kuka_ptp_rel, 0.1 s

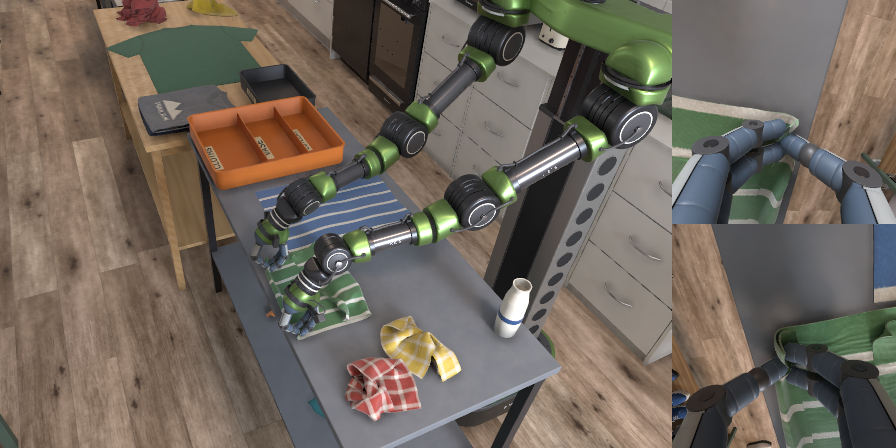R joints -13 52 33 -20 -41 -151, 821 -80 17, 12 0 -99, -99 10 -12, 0, tips 0 -6 141, 12 8 144, -12 7 144. L joints -7 55 28 -13 -41 -160, 828 153 16, 7 0 -100, 99 11 6, 0, tips 0 6 141, 12 -7 144, -12 -6 144. Torso joints 598. Base. Camera 1150 924 1083, -35 -67 -65, -90 42 5

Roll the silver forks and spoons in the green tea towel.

R: PTP_REL {A1 0.08, A2 -0.25, A3 0.44, A4 0.21, A5 0.16, A6 -0.06}
